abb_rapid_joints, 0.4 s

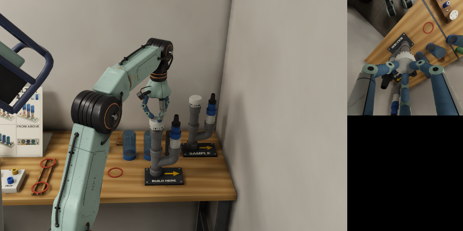R joints 9 7 65 2 96 -47, 473 -61 283, -1 0 -100, 78 63 0, 25, tips 0 -23 145, 17 9 145, -17 10 145. Torso joints 85. Base. Camera -529 -415 896, 83 24 -50, 30 -95 4
MoveAbsJ [8.8,7.4,64.5,2.1,95.7,-47.5], vmax, fine, tool0;
g_MoveTo 25.4;
Set_thumb [0.0,-23.2,145.0];
Set_index [16.9,9.5,144.9];
Set_middle [-17.0,9.6,144.8];
Set_torso [84.5];
Set_base [0.0,0.0,0.0];

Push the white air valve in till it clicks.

MoveAbsJ [9.7,-6.7,76.0,2.9,86.8,-48.3], vmax, fine, tool0;
g_MoveTo 81.1;
Set_thumb [0.0,-49.2,146.7];
Set_index [41.8,24.4,146.8];
Set_middle [-41.7,24.6,146.8];
